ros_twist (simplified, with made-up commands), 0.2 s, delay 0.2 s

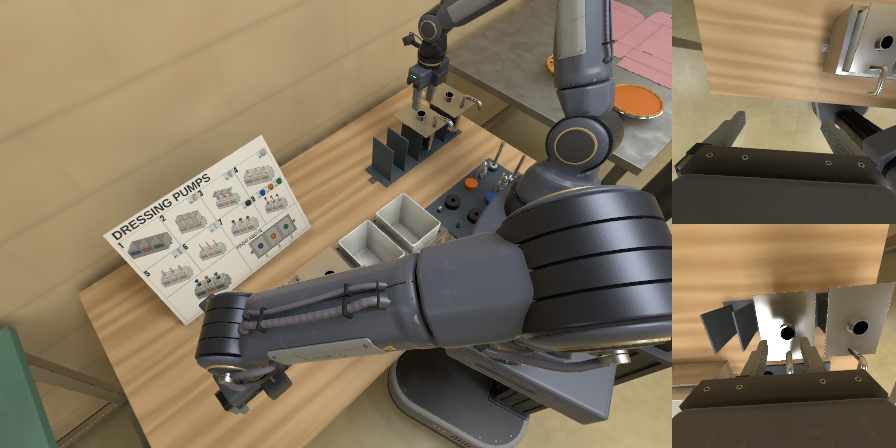R 441 -385 195, 0 1 -100, -34 -94 -1, 46. L 359 446 303, 0 0 -100, -35 -94 0, 110. Base. Camera 194 491 906, 31 -46 -83, -87 -49 -5

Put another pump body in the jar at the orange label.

right_twist: {linear: {x: 0.000, y: 0.000, z: 0.000}, angular: {x: 0.00, y: 0.00, z: 0.00}}
right_gripper: {position: 0.046}
left_twist: {linear: {x: 0.000, y: 0.000, z: 0.000}, angular: {x: 0.00, y: 0.00, z: 0.00}}
left_gripper: {position: 0.110}
cmd_vel: {linear: {x: 0.000, y: 0.000}, angular: {z: 0.00}}
